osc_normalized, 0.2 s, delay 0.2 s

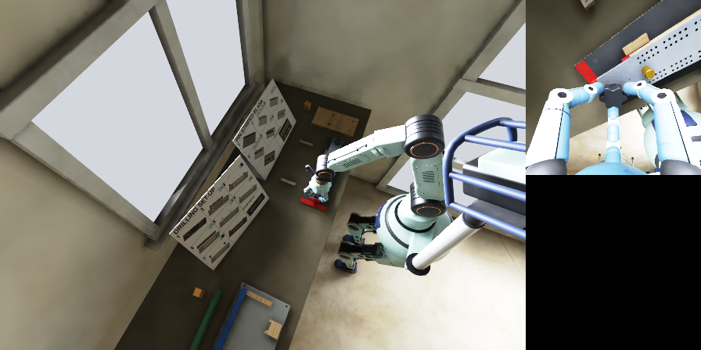R 368 81 73, -1 0 -100, -88 -47 1, 34, tips 0 -25 146, 22 13 147, -22 12 147. Base. Camera 343 646 1238, 23 -42 -88, -90 -43 -3

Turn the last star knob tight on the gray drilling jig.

[0.000, -0.002, 0.002, 0.001, -0.001, -0.007, 0.33, 0.000, -0.013, 0.000, 0.012, 0.006, -0.001, -0.011, 0.013, -0.007, 0.000, 0.000, 0.000]
